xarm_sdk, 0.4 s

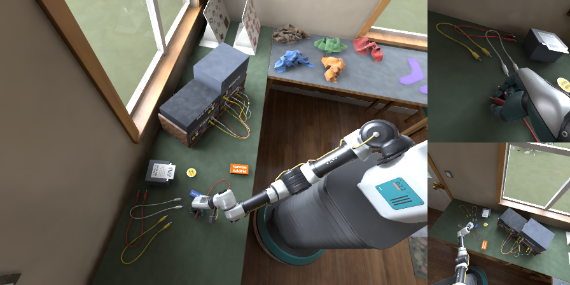R 671 -263 15, 28 26 -93, 67 -74 0, 8, tips 15 30 125, 15 64 125, 6 44 74, -10 40 66, -22 39 60. Base. Camera 688 -100 1054, -22 -43 -88, -92 40 3
arm.set_servo_cartesian([671.3, -262.5, 15.2, -179.9, -22.3, 42.3])
arm.set_gripper_position(75)
arm.move_thumb(15.0, 30.1, 124.6)
arm.move_index(15.1, 63.5, 125.5)
arm.move_middle(6.4, 43.5, 74.3)
arm.move_ring(-9.8, 39.8, 65.7)
arm.move_little(-21.6, 38.9, 59.6)
base.move(0.0, 0.0, 0.0)

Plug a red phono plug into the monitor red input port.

arm.set_servo_cartesian([670.1, -262.3, 11.7, -179.9, -22.1, 42.3])
arm.set_gripper_position(0)
arm.move_thumb(14.5, 39.5, 124.1)
arm.move_index(15.9, 54.7, 125.6)
arm.move_middle(6.3, 43.5, 73.7)
arm.move_ring(-9.9, 40.0, 65.4)
arm.move_little(-21.4, 38.9, 59.6)
base.move(0.0, -0.1, 0.0)
